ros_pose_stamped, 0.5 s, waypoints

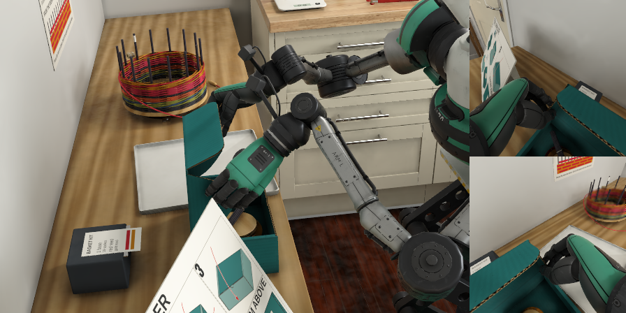R 587 -132 206, 55 40 -74, 55 -83 -4, 0, tips 19 41 124, 21 59 126, 4 54 125, -12 52 121, -28 50 109. L 588 95 206, 55 -39 -74, -55 -84 3, 0, tips 18 -40 124, 21 -58 127, 4 -53 125, -12 -52 121, -27 -50 109. Base. Camera 607 1091 856, -5 -86 -51, -99 9 -6
right_pose: {position: {x: 0.5870, y: -0.1319, z: 0.2063}, orientation: {x: -0.894, y: -0.262, z: -0.342, w: 0.123}}
right_gripper: {position: 0.0003}
right_thumb: {thumb_x: 0.0185, thumb_y: 0.0412, thumb_z: 0.1239}
right_index: {index_x: 0.0208, index_y: 0.0591, index_z: 0.1263}
right_middle: {middle_x: 0.0040, middle_y: 0.0538, middle_z: 0.1254}
right_ring: {ring_x: -0.0119, ring_y: 0.0523, ring_z: 0.1206}
right_little: {little_x: -0.0279, little_y: 0.0504, little_z: 0.1095}
left_pose: {position: {x: 0.5883, y: 0.0955, z: 0.2064}, orientation: {x: 0.896, y: -0.261, z: 0.341, w: 0.118}}
left_gripper: {position: 0.0002}
left_thumb: {thumb_x: 0.0180, thumb_y: -0.0403, thumb_z: 0.1235}
left_index: {index_x: 0.0212, index_y: -0.0581, index_z: 0.1266}
left_middle: {middle_x: 0.0043, middle_y: -0.0530, middle_z: 0.1247}
left_ring: {ring_x: -0.0123, ring_y: -0.0519, ring_z: 0.1207}
left_little: {little_x: -0.0275, little_y: -0.0502, little_z: 0.1094}
base: {forward: 0.0000, left: 0.0000, turn_left: 0.000}

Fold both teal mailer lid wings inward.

right_pose: {position: {x: 0.5834, y: -0.1064, z: 0.2050}, orientation: {x: -0.888, y: -0.265, z: -0.350, w: 0.138}}
right_gripper: {position: 0.0000}
right_thumb: {thumb_x: 0.0134, thumb_y: 0.0537, thumb_z: 0.1189}
right_index: {index_x: 0.0208, index_y: 0.0463, index_z: 0.1217}
right_middle: {middle_x: 0.0044, middle_y: 0.0503, middle_z: 0.1240}
right_little: {little_x: -0.0277, little_y: 0.0511, little_z: 0.1094}
left_pose: {position: {x: 0.5846, y: 0.0713, z: 0.2058}, orientation: {x: 0.888, y: -0.266, z: 0.349, w: 0.135}}
left_gripper: {position: 0.0000}
left_thumb: {thumb_x: 0.0132, thumb_y: -0.0514, thumb_z: 0.1195}
left_index: {index_x: 0.0206, index_y: -0.0433, index_z: 0.1212}
left_middle: {middle_x: 0.0044, middle_y: -0.0509, middle_z: 0.1236}
left_ring: {ring_x: -0.0123, ring_y: -0.0511, ring_z: 0.1210}
left_little: {little_x: -0.0275, little_y: -0.0501, little_z: 0.1094}
base: {forward: -0.0001, left: 0.0000, turn_left: 0.000}
